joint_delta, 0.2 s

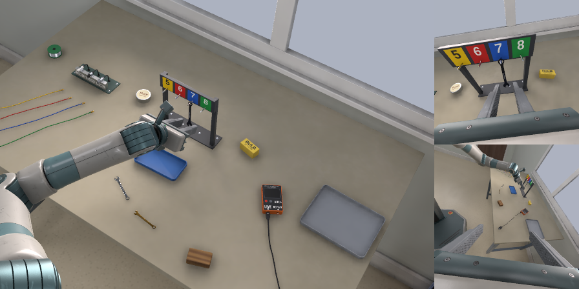R joints 78 24 -48 88 -72 89 -57, 616 7 335, -16 73 -66, 87 42 26, 128. L joints -21 55 34 111 -154 66 43, 495 773 88, 60 54 -59, 66 -75 0, 35. Torso joints 627. Camera 229 -194 1257, 22 59 -78, 96 -28 6

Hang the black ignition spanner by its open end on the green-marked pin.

L514503480470501475492500
